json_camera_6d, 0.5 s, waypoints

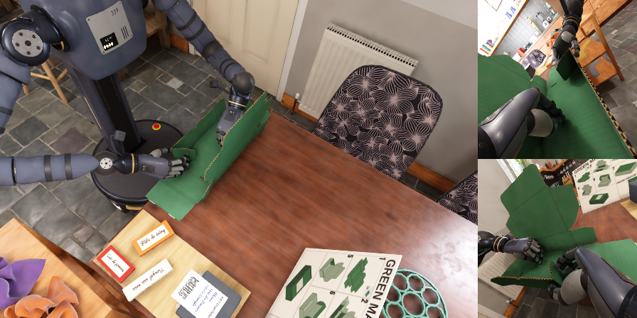R -200 -21 967, 49 -39 78, 83 50 -26, 37, tips 15 27 123, 20 76 125, 4 82 125, -13 83 122, -27 84 109. L -53 -53 1038, -7 71 70, 40 -63 67, 0, tips 13 -47 122, 22 -49 125, 4 -49 124, -13 -51 121, -27 -53 109. Base. Camera 1612, 6 -54 -84
{"right": {"position": [-0.200, -0.021, 0.967], "rotation": [0.289, -0.775, -0.562, 0.825, 0.499, -0.264], "gripper": 0.037, "thumb": [0.015, 0.027, 0.123], "index": [0.020, 0.076, 0.125], "middle": [0.004, 0.082, 0.125], "ring": [-0.013, 0.083, 0.122], "little": [-0.027, 0.084, 0.109]}, "left": {"position": [-0.053, -0.053, 1.038], "rotation": [-0.915, -0.326, 0.239, 0.398, -0.626, 0.671], "gripper": 0.000, "thumb": [0.013, -0.047, 0.122], "index": [0.022, -0.049, 0.125], "middle": [0.004, -0.049, 0.124], "ring": [-0.013, -0.051, 0.121], "little": [-0.027, -0.053, 0.109]}, "base": [0.000, 0.000, 0.000]}

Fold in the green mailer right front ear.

{"right": {"position": [-0.198, -0.028, 0.971], "rotation": [0.267, -0.754, -0.600, 0.823, 0.502, -0.265], "gripper": 0.000, "thumb": [0.018, 0.052, 0.115], "index": [0.020, 0.052, 0.120], "middle": [0.004, 0.062, 0.123], "ring": [-0.013, 0.065, 0.122], "little": [-0.027, 0.068, 0.109]}, "left": {"position": [-0.054, -0.043, 1.059], "rotation": [-0.914, -0.334, 0.229, 0.399, -0.645, 0.652], "gripper": 0.000, "thumb": [0.019, -0.072, 0.108], "index": [0.019, -0.032, 0.116], "middle": [0.005, -0.041, 0.120], "ring": [-0.013, -0.051, 0.122], "little": [-0.027, -0.054, 0.109]}, "base": [0.000, 0.000, 0.000]}
